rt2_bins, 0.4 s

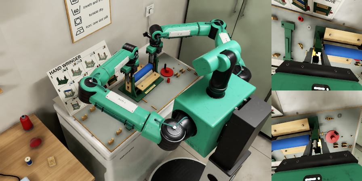R 600 -193 158, 0 0 -100, 12 -99 0, 28. L 572 35 159, 0 0 -100, 12 -99 0, 28. Camera -268 775 1267, 49 -46 -74, -67 -74 2

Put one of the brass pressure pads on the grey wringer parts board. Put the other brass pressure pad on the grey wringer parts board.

0 128 128 159 128 128 128 255 128 128 159 128 128 128 254
